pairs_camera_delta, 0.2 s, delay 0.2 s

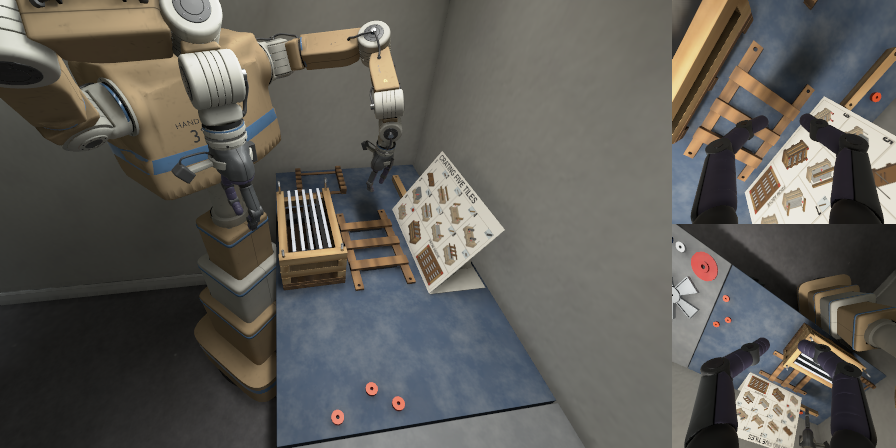R -166 -15 562, -2 74 68, -65 -52 55, 33, tips 0 -25 146, 0 24 146. L 142 -138 1069, -6 60 80, 66 -58 48, 36, tips 0 27 146, 0 -26 147. Base. Camera 821, 2 -74 -68

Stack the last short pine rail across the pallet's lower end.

R: position x=+0 y=+0 z=+0 grip=-1 thumb thumb_x=+0 thumb_y=-1 thumb_z=+0 index index_x=+0 index_y=+0 index_z=+0 | L: position x=+65 y=-62 z=+70 rotation rx=-1.9 ry=+16.3 rz=+8.8 grip=+1 thumb thumb_x=+0 thumb_y=+0 thumb_z=+0 index index_x=+0 index_y=+0 index_z=+0 | base forward=+0 left=+0 turn_left=+0.0
